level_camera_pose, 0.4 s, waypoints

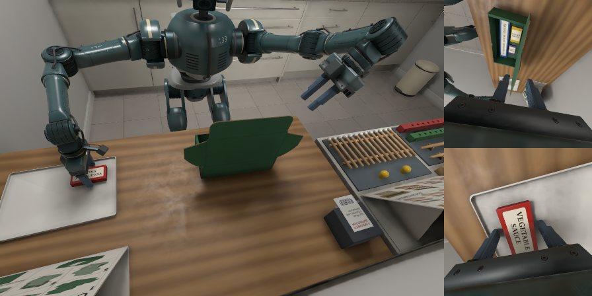R -397 689 409, 0 100 -1, 28 -1 -96, 80. L 282 358 482, -53 84 -10, 22 2 -98, 35. Base. Camera 712, 8 77 63, 99 -10 0
R401672352500600499528499404080 L571589370447584490522502402035 B500500500

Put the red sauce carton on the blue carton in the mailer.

R401673352500600499528499404049
